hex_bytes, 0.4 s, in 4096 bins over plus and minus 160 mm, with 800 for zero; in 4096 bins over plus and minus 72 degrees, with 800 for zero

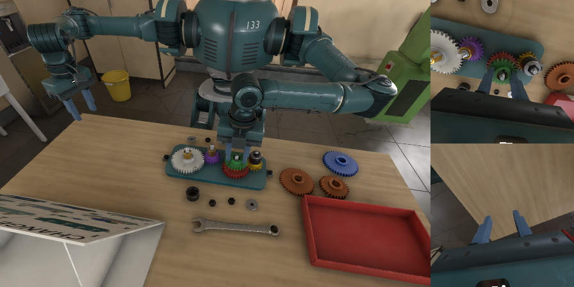R -387 382 525, 0 100 1, -40 1 -92, 46. L 73 434 396, 0 100 1, 98 0 -19, 35. Base. Camera 502, 2 69 72, 100 -3 0

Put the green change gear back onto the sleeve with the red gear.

8008008008008008009537FE7FE86F800800800C58800800800
